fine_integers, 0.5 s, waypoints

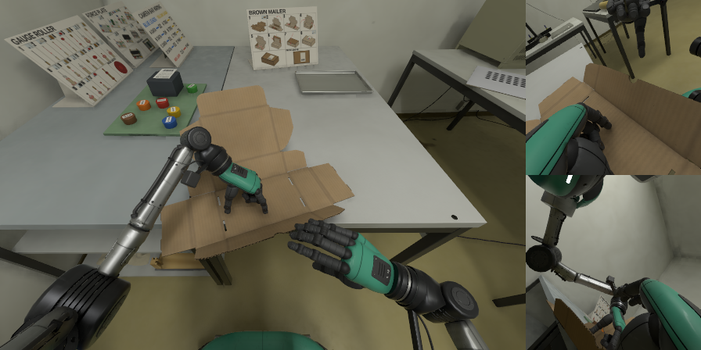R 322 -86 806, 42 77 -49, 8 50 86, 96, tips 15 -12 123, 21 105 124, 4 106 125, -13 107 121, -28 104 102. L 465 42 736, -20 1 -98, 5 100 0, 59, tips 18 4 125, 13 -96 126, 6 -43 75, -10 -40 66, -21 -39 60. Base. Head 0 34. Camera 193 0 1186, 66 0 -75, 0 -100 0
32222,-8635,80564,4095,24165,13618,9600,1481,-1216,12286,2123,10543,12433,399,10630,12530,-1291,10708,12140,-2811,10435,10223,46531,4163,73587,-782,-29433,-37,5901,1758,421,12501,1273,-9613,12564,642,-4347,7455,-954,-4001,6593,-2109,-3883,5950,0,0,0,-18,6009

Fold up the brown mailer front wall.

29524,-3165,79712,5341,22784,13758,9600,1462,-1187,12321,2127,10545,12440,390,10650,12553,-1289,10728,12156,-2846,10449,10188,44375,4561,72402,-4152,-28961,-435,4320,1568,-559,12605,1728,-9093,12778,642,-4348,7465,-955,-4001,6581,-2113,-3897,5994,-2,-4,-1,-24,6016
